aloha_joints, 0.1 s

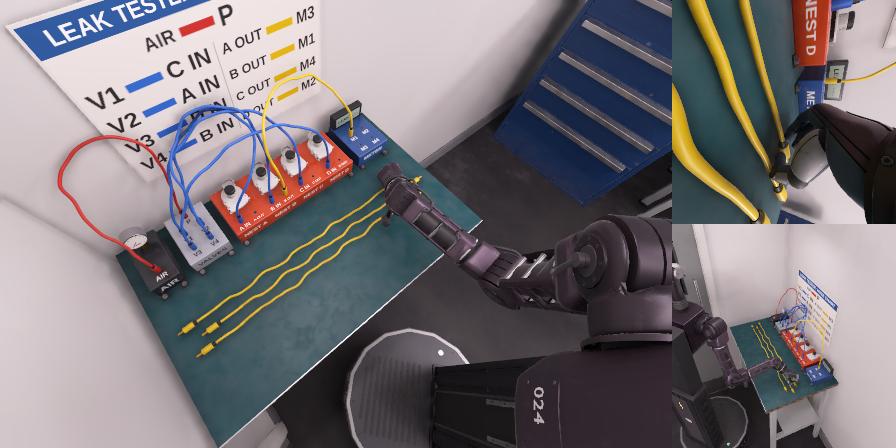R joints -11 12 36 94 -28 -59 4, 254 -542 802, -44 -51 -74, 76 -65 0, 10, tips 14 24 90, 14 55 92, 5 37 62, -8 34 56, -18 32 50. Torso joints 747. Base. Camera 353 -13 1525, 5 -45 -89, -98 -19 4
[-0.188, 0.216, 0.620, 1.641, -0.497, -1.037, 0.073, 0.12, 0.014, 0.024, 0.090, 0.014, 0.055, 0.092, 0.005, 0.037, 0.062, -0.008, 0.034, 0.056, -0.018, 0.032, 0.050, 0.747, 0.000, 0.000, 0.000]

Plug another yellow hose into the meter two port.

[-0.189, 0.216, 0.619, 1.640, -0.495, -1.035, 0.073, 0.12, 0.015, 0.024, 0.091, 0.014, 0.056, 0.091, 0.005, 0.037, 0.062, -0.008, 0.034, 0.056, -0.018, 0.032, 0.050, 0.747, 0.000, 0.000, 0.000]
